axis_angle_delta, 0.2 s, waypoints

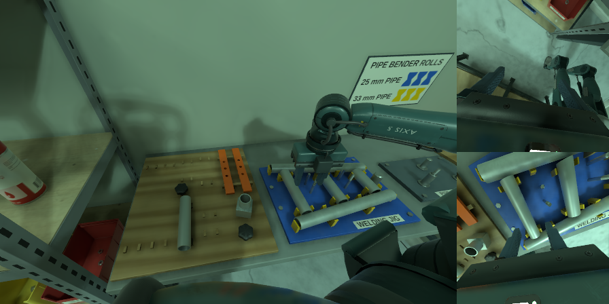R 316 -370 113, -2 -6 -100, -43 -90 7, 50. L 201 421 175, 0 1 -100, 8 -100 -1, 110. Base. Head -24 40. Camera 107 -34 490, 70 -31 -64, -41 -91 0

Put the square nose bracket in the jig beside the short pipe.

right position: 1.3 5.6 0.0; rotation: 0.41 -0.17 -0.90 3.4
left position: 0.0 0.0 0.0
base: 0.0 0.0 0.0
